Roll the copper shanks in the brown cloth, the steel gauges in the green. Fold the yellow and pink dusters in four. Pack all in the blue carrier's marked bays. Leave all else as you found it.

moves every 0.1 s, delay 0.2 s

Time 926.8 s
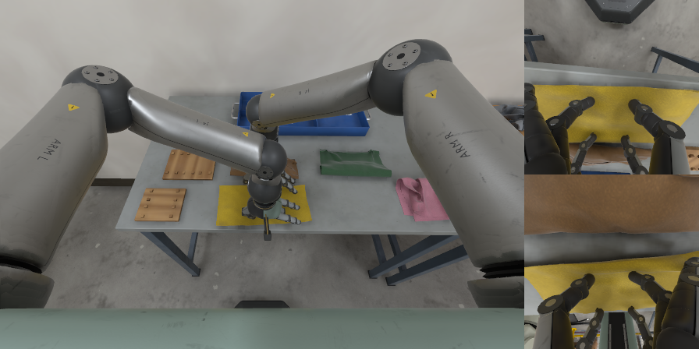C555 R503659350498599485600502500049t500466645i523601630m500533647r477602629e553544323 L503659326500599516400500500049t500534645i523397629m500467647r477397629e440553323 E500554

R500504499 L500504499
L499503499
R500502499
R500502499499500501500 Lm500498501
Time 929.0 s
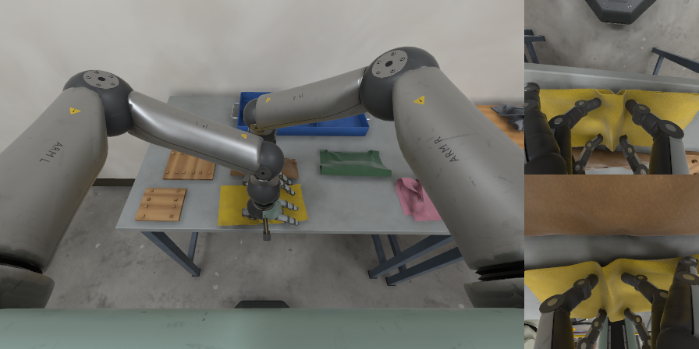C555 R502661351499599484600501501026t500474643i523595636m500518643r477598633e551547323 L503661326500599516400500500030t500528643i523402633m500480644r477401633e440555323 E500554

Rt500502501i500499501m500502502r500493504 Li500507505m500499502r500507504
Rt500500501i500501499m500504502r500496502 Lt500500501i500504502m500497502r500504502
Rt500495502i500506496m500508502r500504497 Lt500503502i500497497m500493502r500499499
Rt500491503i500507494m500512503r500512492 Lt500507502i500489492m500489503r500485489
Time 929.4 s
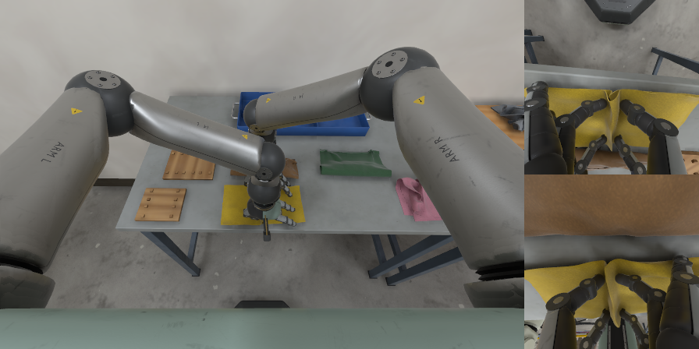C555 R502662351499599484600501501014t500481642i523590639m500513643r477589639e551547323 L503661326500599516400500500017t500521643i523409638m500486644r477411640e440555323 E500554

Rt500490503i500508493m500512503r500512491 Lt500508502m500488503
Rt500489503i500508493m500512503r500508493 Lt500509502i500492494m500488502r500488491
Rt500490502i500507494m500511502 Lt500508502m500489502r500493494
R501503498500500499500t500490502m500510502r500504496 Lt500508502m500489502
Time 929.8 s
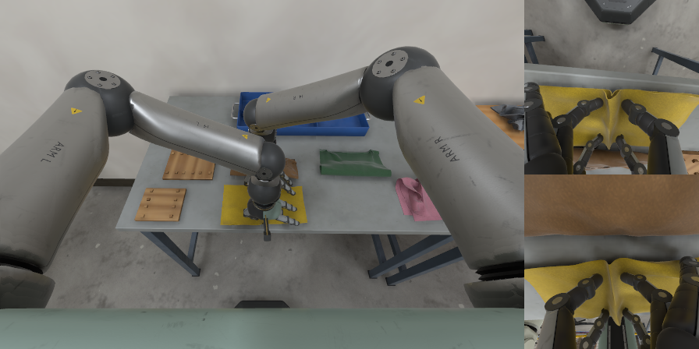C555 R502661351500599484600500501026t500477644i523597633m500521645r477600631e551547323 L503661326500599516400500500027t500524644i523400631m500479645r477403634e440555324 E500554

Rt500491502r500504496 Lm500491502
Rt500500501m500498500 Lt500500501m500500501
Rt500508499i500498502m500488498r500502498 Lt500493499i500501501m500510499r500501501
Rt500514496i500495504m500480494r500499501 Lt500488497i500505504m500518496r500505504
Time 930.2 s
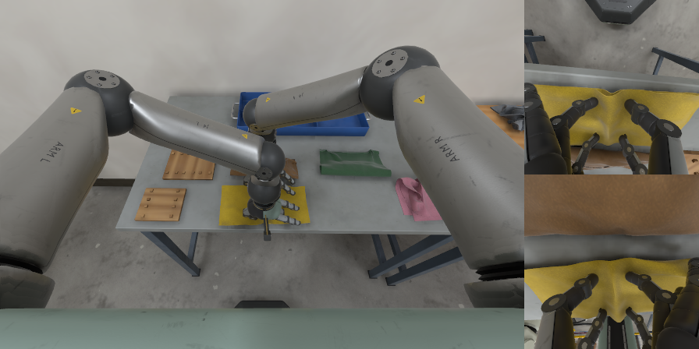C555 R503661351500599484600500501039t500471645i523602629m500528646r477599633e551546323 L503661326500599516400500500039t500528645i523398630m500472646r477398630e440555324 E500554

R501504499t500515495i500494505m500479493r500496503 Lt500485495i500508506m500521493r500507506
Rt500513497i500494505m500485495r500495504 Lt500487496i500507505m500516494r500506505
Rt500506500i500494505m500496500r500494504 Lt500493499i500506505m500506499r500506505
Rt500501502i500493505m500503503r500494504 Lt500499502i500507504m500497503r500507505
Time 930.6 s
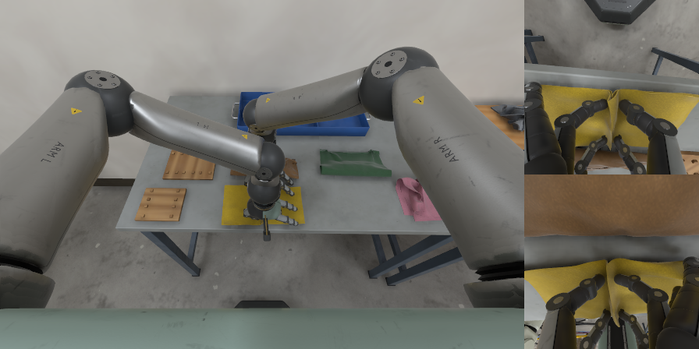C555 R503662351500599484600500501008t500483641i523598633m500509641r477595635e551547323 L503661326500599515400500500009t500517642i523404635m500490641r477403634e440555323 E500554

Ri500493504m500504504 Li500507504m500495504
Rt500499502i500497502m500504503r500499500 Lt500502502i500503502m500495503r500502501
Rt500496502i500505497m500507503r500506496 Lt500505502i500494496m500493502r500495496
Rt500493502i500509494m500510503r500511491 Lt500508503i500489492m500490503r500490493
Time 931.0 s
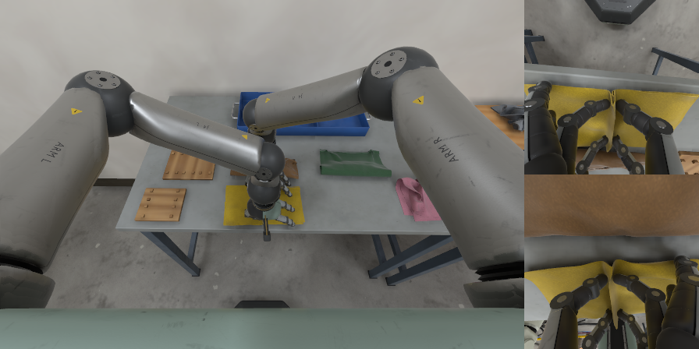C555 R502661351500599484600500501007t500485642i523590639m500510643r477589640e551547323 L503661326500599516400500500006t500514642i523412640m500490643r477410639e440555323 E500554

Rt500492502i500511492m500511503r500511491 Lt500509503i500488490m500490503r500489492
Rt500491502m500510502r500505496 Lt500509503i500491493m500490503r500492493
Rt500491502i500505496m500509502r500507493 Lt500509503m500491503
Rt500491502m500509502r500507494 Lt500509502m500491502r500497497
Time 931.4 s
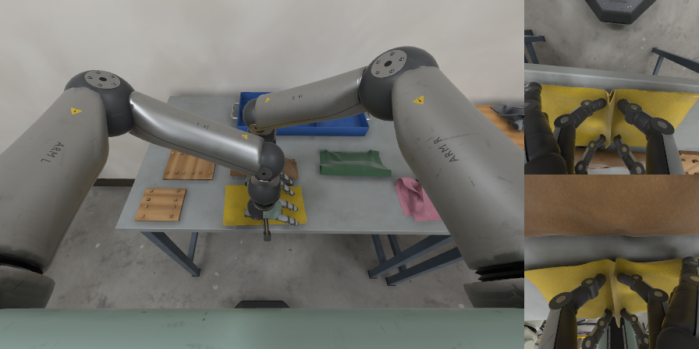C555 R503661351500599484600500501016t500482643i523599632m500516645r477597634e550547323 L503661326500599516400500500016t500518643i523401632m500484645r477400631e440555323 E500554

Rt500492502m500508502r500504496 Lt500509502m500492503r500498498
Rt500497501m500502501 Lt500503501m500497502
Rt500504499i500499501m500492498r500499500 Lt500497500i500501501m500503500r500497497
Rt500510497i500495504m500483495r500494505 Lt500491498i500504503m500511497r500499499
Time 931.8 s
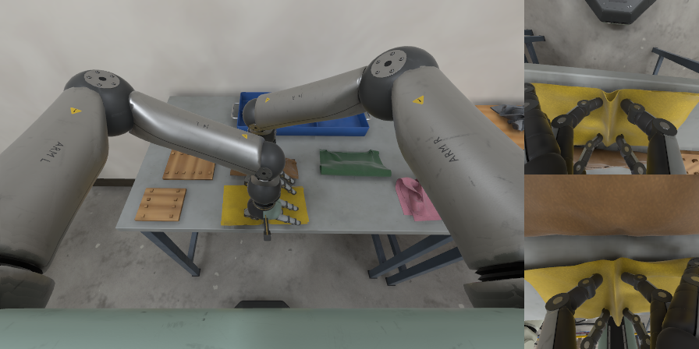C555 R503661351500599484600500501026t500477644i523603629m500522646r477602630e550547323 L503661326500599516400500500026t500523645i523397629m500480646r477401632e440555324 E500554

Rt500514496i500492506m500479492 Lt500486496i500506505m500518493r500502502
Rt500512497m500484494r500494505 Li500506505r500505504
Rt500509498i500494505m500490497r500494505 Lt500490497i500506505m500511496r500506504
Rt500506499i500493504m500494499r500493505 Lt500496500i500506505m500504500r500506504
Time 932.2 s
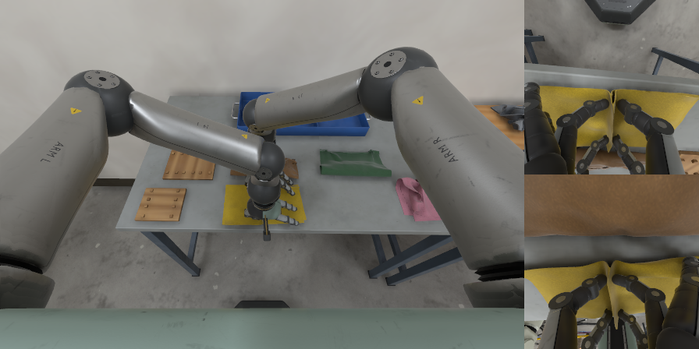C555 R503662351500599484600500501003t500486641i523596634m500506641r477597634e551547323 L503661326500599516400500500004t500514642i523402633m500492642r477404635e440555323 E500554

Rt500508498i500493504m500492497r500493504 Lt500495499i500507505m500505499r500505503
Rt500507499i500493504m500493498r500493504 Lt500496499i500506504m500504499r500507504
Rt500509497i500493504m500489496r500493504 Lt500492497m500510496r500507504
Rt500510497i500493504m500488495r500493504 Li500504502r500506504
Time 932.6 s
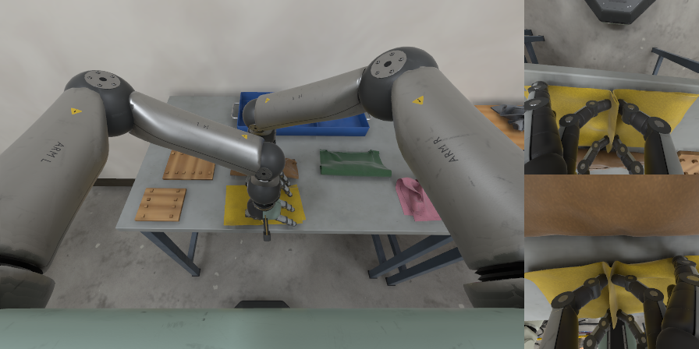C555 R502662351500599484600500501002t500487642i523588639m500507642r477589639e551547323 L503661326500599516400500500002t500512642i523409639m500493643r477410639e440555323 E500554

Rt500511496i500493504m500487494r500493504 Lt500490497i500504502m500512495r500505503
Ri500494503r500494503 Li500504502
Lt500490496i500505502m500513495r500501500
Rm500486494r500497501 Lt500489496i500505502
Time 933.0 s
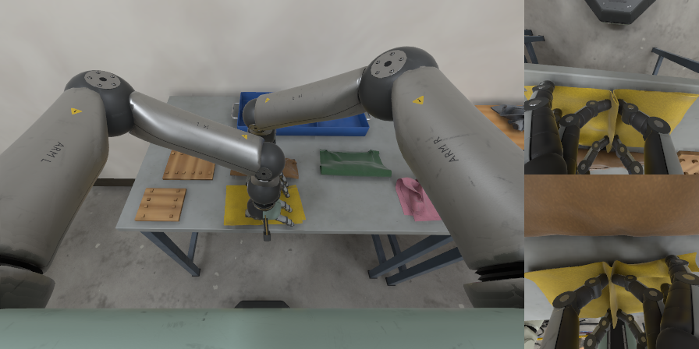C555 R502661351500599484600500501001t500488643i523582643m500507643r477581644e551547323 L503661326500599516400500500001t500512643i523415642m500493643r477418644e440555323 E500554

Li500505502m500514494r500501500
Li500504502r500503501
Rt500511496
Lr500503501
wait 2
R502492498t500512495m500485493 L500492498
R503481498500501500500 L501481498
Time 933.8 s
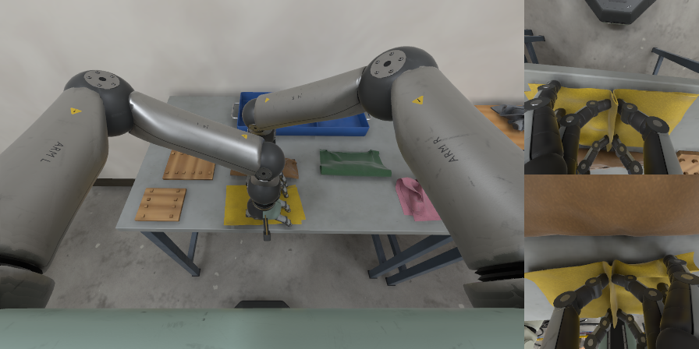C555 R503661351500599484600500501001t500488643i523580644m500507643r477577645e550547323 L503661326500599516400500500001t500511643i523421645m500493643r477422645e440555323 E500554

R501474498 L501474499t500489495m500515493
R500472498 L501472499
R501472498 L500472498e498480499
R500472499 L500473499t500488495e499473499
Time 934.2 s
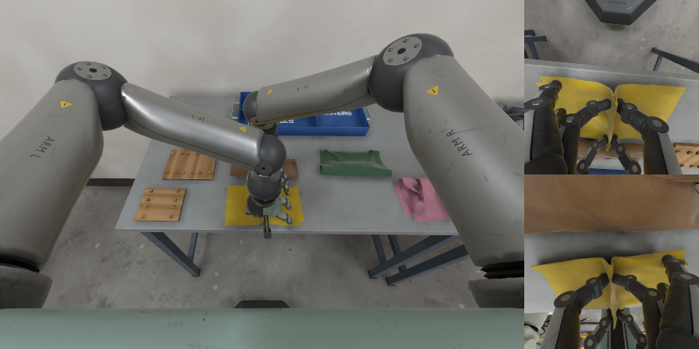C555 R503655350500599484600500500000t500489643i523578645m500507643r477577645e553542322 L503654325500599515400500500001t500511643i523422645m500493643r477423645e439551323 E500554

R500473499 L500473500e500470498
R500472500 L500472500e500471497
R501474498 L500473499
R500470500 L501469500e497474495
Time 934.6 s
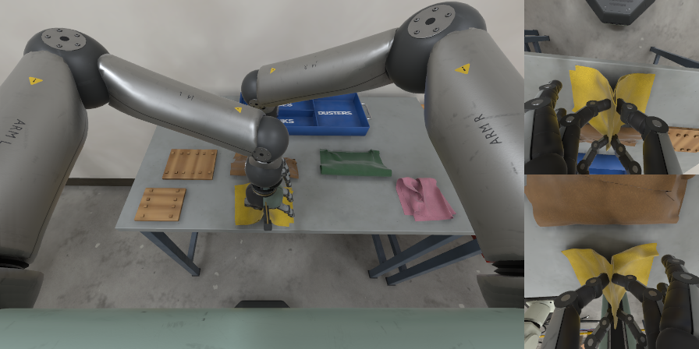C555 R503642351500599485600500500000t500489643i523578645m500507643r477577645e555533321 L503642326501599516400501500000t500511644i523422645m500493643r477423645e438540322 E500554

R500470501 L500471501m500516493e498470494
R500473500 L499474501e497475494
R501479500500501499500 L499479501e496483495
R501485501500503499500 L499485502500502500500
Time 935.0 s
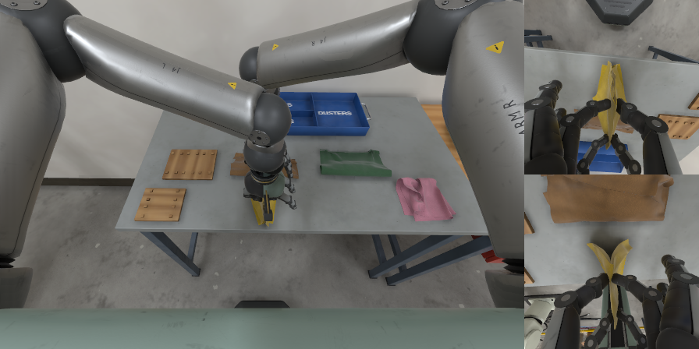C555 R503630351500599485600500500000t500489643i523578645m500507643r477577645e557526320 L503630326501599516400501500000t500511644i523422645m500493644r477423645e438528320 E500554

R503489503500507500500 L498489503500507500500t500487494
R505491503500511500500 L495491504500511500500
R507492503500514500500 L493492505500515500500
R508493503500517500500 L492493505500517500500
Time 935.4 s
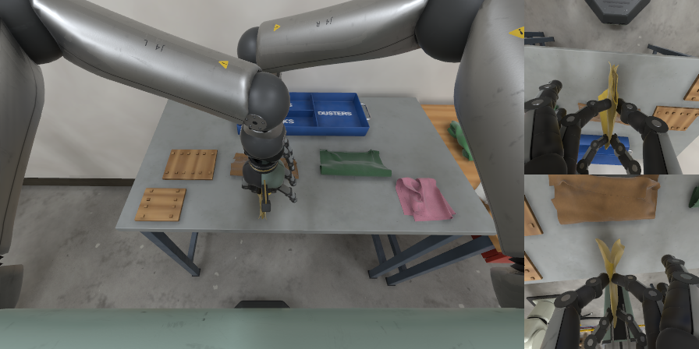C555 R504623352500599485600499494000t500489643i523578645m500507643r477577645e558522319 L503622327501599516400501505000t500511644i523422645m500493644r477423645e436522318 E500554

R508494502500517500500 L492494505500517500500
R507494502500517500500 L493494506500517500500
R507495502500516500500 L494495507500516500500
R506496502500515500500 L494495508500515499500
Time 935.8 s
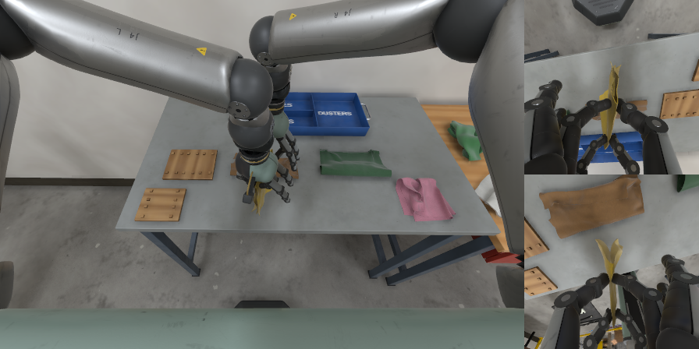C555 R507620354496599485596499471000t500489643i523578645m500507643r477577645e564522318 L499620330505599515404500528000t500511644i523422645m500493644r477423645e429520317 E500554

R506496502500514500500 L494496508500514499500
R505496502500514500500 L494496508500514500500e492497497
R505496502501514500500 L495496509500514500500m500516492e494496497
R506497501501514500500 L495496509500515500500
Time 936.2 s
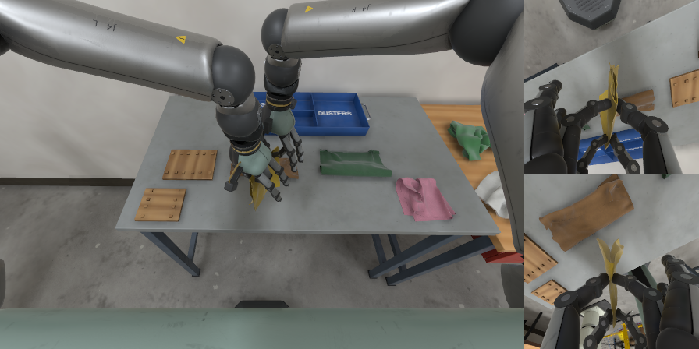C555 R509618355493599486586499449000t500489643i523578645m500507643r477577645e569523318 L497618333509599513413501550000t500511644i523422645m500493644r477423645e423520315 E500554

R506497500500515500500 L495497509501515500500
R505497501500515500500 L496497510501514500500
R504497501500515500500 L495497510500514500500e494505500
R504497500500514500500 L495497510500514500500
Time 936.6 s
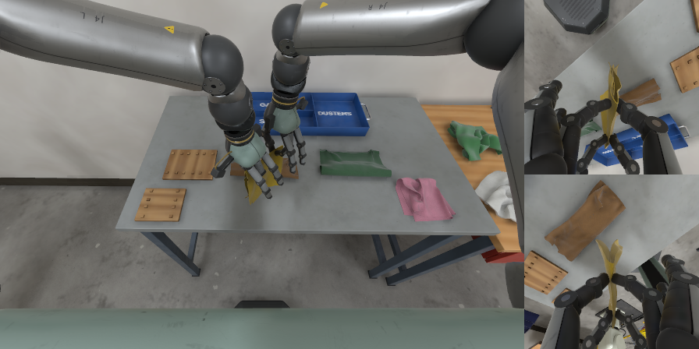C555 R512617356490599488573500432000t500489643i523578645m500507643r477577645e574524318 L494616338511599511427501568000t500511644i523422645m500493644r477423645e420518314 E500554

R504497500500514500500 L496498510500514500500
R504497499500514500500 L496498511500515500500
R504498499500514500500 L497498511500515500500
R504499499500515500500 L497498511501514499500
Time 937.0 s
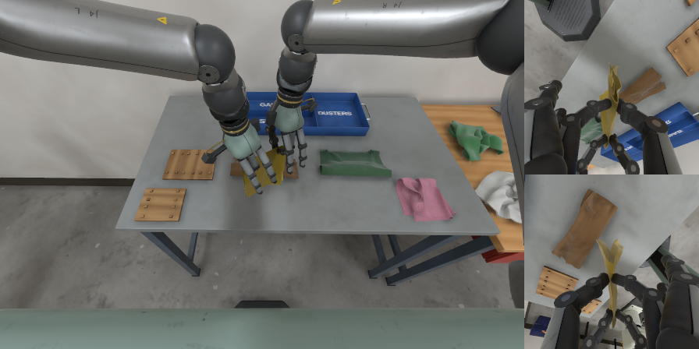C555 R513616357487599491556499417000t500489643i523578645m500507643r477577645e578526318 L493615343513599508443501582000t500511644i523422645m500493644r477423645e418519313 E500554

R503499499500515499500e504500499 L497499510501514499500
R502499498501515499500e503495498 L497499511500516500500
R501499497501517500500 L498499512500517500500
R502499497500518500500 L499499512501517500500
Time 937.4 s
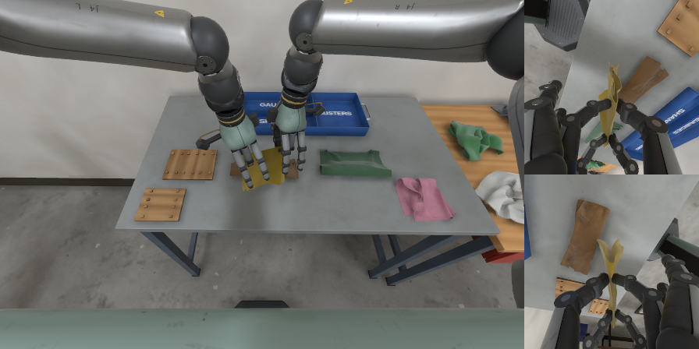C555 R515616357486599493536499407000t500489643i523578645m500507643r477577645e582527317 L491615348515599505463501593000t500511644i523422645m500493644r477423645e417519313 E500554

R502499497500517500500 L499499512501517500500
R502499497500515500500 L499499511500516500500
R501500497500511500500 L499499507500511500500
R500499498500508500500 L499499505501507500500
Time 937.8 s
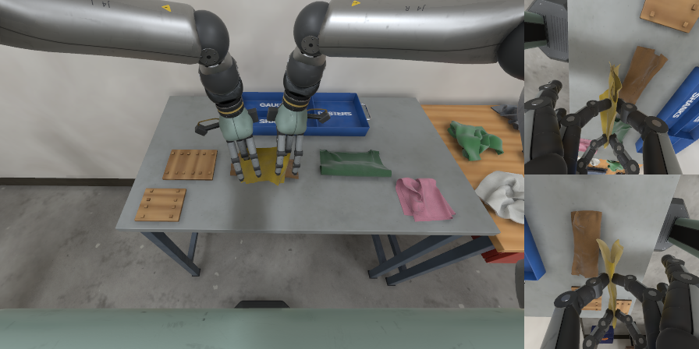C555 R515616357485599498511500401000t500489643i523578645m500506643r477577645e585527316 L490615354516599501488501599000t500511644i523422645m500493644r477423645e420518314 E500554

L499499501501504500500
R500499498500501500500
L499499499500500500500
hold
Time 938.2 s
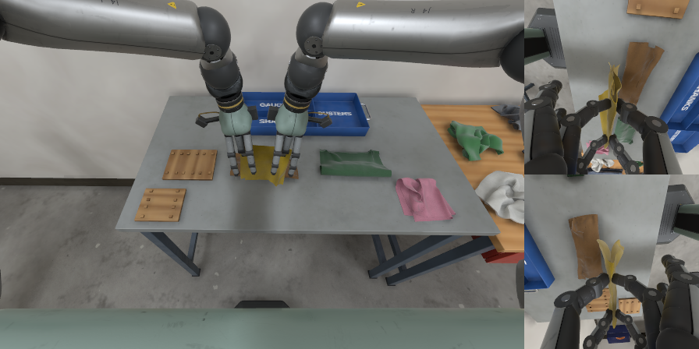C555 R516616356485599500498499400000t500489643i523578645m500506643r477577645e586528316 L490615356516599499501500600000t500511644i523422645m500493644r477423645e422518314 E500554

hold
hold
hold
hold
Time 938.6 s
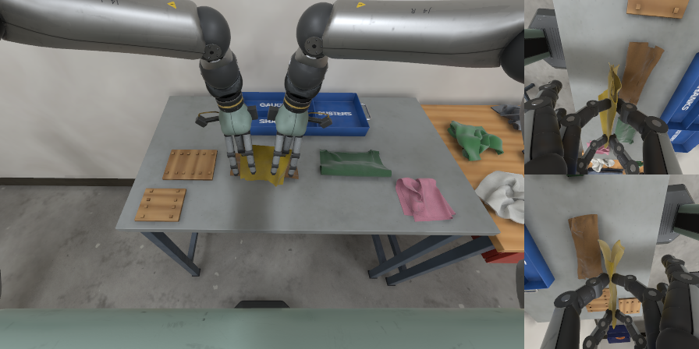C555 R516616356484599500498499400000t500489643i523578645m500506643r477577645e586528316 L490615356516599499501501600000t500511644i523422645m500493644r477423645e422518314 E500554

hold
hold
hold
hold
